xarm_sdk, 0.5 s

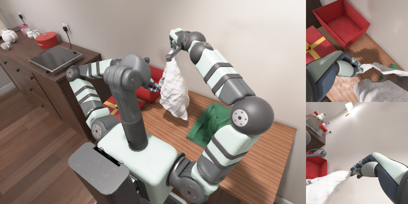R 430 88 471, 39 42 -82, 45 69 57, 0, tips 11 39 105, 18 41 105, 4 43 107, -10 38 103. L 429 192 213, 39 -74 -54, -33 -66 67, 0, tips 13 -37 104, 18 -43 106, 4 -38 105, -10 -38 103. Base. Camera -204 -329 863, 54 50 -67, 59 -80 -11
right.set_servo_cartesian([429.6, 88.2, 471.4, 145.3, 4.4, 143.5])
right.set_gripper_position(0)
right.move_thumb(11.0, 38.7, 104.7)
right.move_index(17.9, 40.9, 105.1)
right.move_middle(3.6, 42.7, 106.8)
right.move_ring(-10.5, 38.5, 102.5)
left.set_servo_cartesian([429.1, 191.6, 213.5, 128.8, -30.6, 5.7])
left.set_gripper_position(0)
left.move_thumb(12.6, -37.2, 104.1)
left.move_index(18.1, -43.2, 105.8)
left.move_middle(3.7, -38.3, 105.5)
left.move_ring(-10.2, -37.8, 102.6)
base.move(0.0, 0.0, 0.0)

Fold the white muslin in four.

right.set_servo_cartesian([429.7, 83.9, 469.6, 145.7, 5.6, 151.1])
right.set_gripper_position(4)
right.move_thumb(17.7, 71.4, 86.3)
right.move_index(15.6, 22.1, 95.1)
right.move_middle(4.5, 29.4, 99.7)
right.move_ring(-10.5, 39.2, 101.7)
left.set_servo_cartesian([428.8, 208.0, 223.7, 133.5, -34.5, -0.9])
left.move_thumb(17.1, -67.2, 86.6)
left.move_index(15.7, -24.3, 96.4)
left.move_middle(4.2, -28.4, 99.7)
left.move_ring(-10.2, -37.7, 102.6)
base.move(-0.1, 0.0, 0.0)
